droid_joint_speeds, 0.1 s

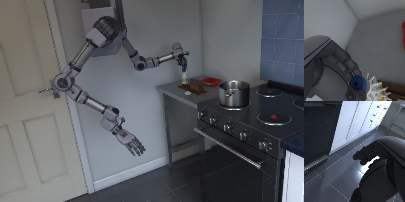R joints -52 6 103 113 24 -64, 116 -286 757, 31 9 -95, 66 -74 15, 96, tips 15 -12 123, 26 105 124, 5 106 125, -16 106 122, -40 102 103. L joints 18 21 84 -13 -86 63, 523 508 1001, 1 -1 -100, -38 -93 0, 22, tips 15 -24 124, 22 -61 126, 5 -61 125, -12 -43 56, -28 -40 51. Torso joints 598. Camera 246 -1554 1476, -1 94 -33, 99 -3 -10

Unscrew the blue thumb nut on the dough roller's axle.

[0.00, 0.00, 0.00, 0.00, 0.00, 0.00, 0.00, 0.000, 0.000, 0.000, 0.000, 0.000, 0.000, 0.000, 0.000, 0.000, 0.000, 0.000, 0.000, 0.000, 0.000, 0.000, 0.71, -0.23, -1.03, -0.39, -0.87, 1.67, 0.93, 0.000, 0.000, 0.000, 0.000, 0.000, 0.000, 0.000, 0.000, 0.000, 0.000, 0.000, 0.000, 0.000, 0.000, 0.000, 0.000]
